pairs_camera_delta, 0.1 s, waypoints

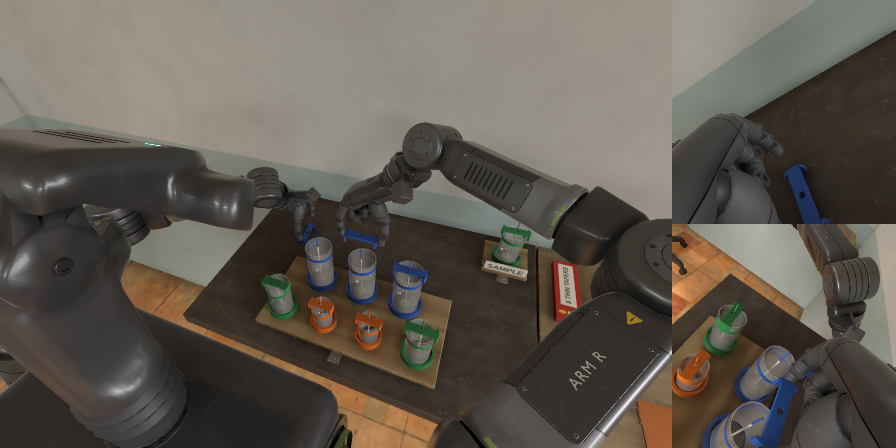R 50 22 649, 2 79 62, -92 -23 32, 42, tips 15 9 124, 15 87 125, 6 44 65, -10 42 58, -22 41 52. L -81 0 905, 14 74 66, -28 66 -69, 54, tips 15 1 125, 15 -93 125, 6 -43 74, -10 -40 66, -22 -39 59. Base. Camera 652, -6 -73 -68

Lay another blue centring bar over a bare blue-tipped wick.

R: position x=+2 y=+19 z=+13 rotation rx=-0.1 ry=+0.0 rz=-0.2 grip=-15 thumb thumb_x=+1 thumb_y=+7 thumb_z=+0 index index_x=+1 index_y=-7 index_z=+0 middle middle_x=+0 middle_y=+0 middle_z=+1 ring ring_x=+0 ring_y=+0 ring_z=+0 little little_x=+1 little_y=-1 little_z=+2 | L: position x=+0 y=+15 z=+13 thumb thumb_x=+0 thumb_y=+0 thumb_z=+0 index index_x=+0 index_y=+0 index_z=+0 middle middle_x=+0 middle_y=+0 middle_z=-1 ring ring_x=+0 ring_y=-1 ring_z=-1 little little_x=+0 little_y=+0 little_z=+0 | base forward=+0 left=+0 turn_left=+0.0
